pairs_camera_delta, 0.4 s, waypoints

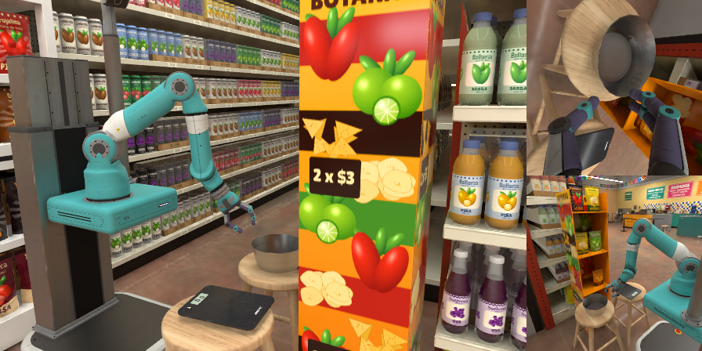R -58 163 1305, 58 79 19, 81 -57 -10, 38, tips 0 -27 122, 10 26 123, -10 26 123. Camera 1020, -1 -98 -20

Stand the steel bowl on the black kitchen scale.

position x=+5 y=+26 z=+13 rotation rx=-0.5 ry=-4.0 rz=-2.6 grip=+1 thumb thumb_x=+0 thumb_y=+0 thumb_z=+0 index index_x=+0 index_y=+0 index_z=+0 middle middle_x=+0 middle_y=+0 middle_z=+0
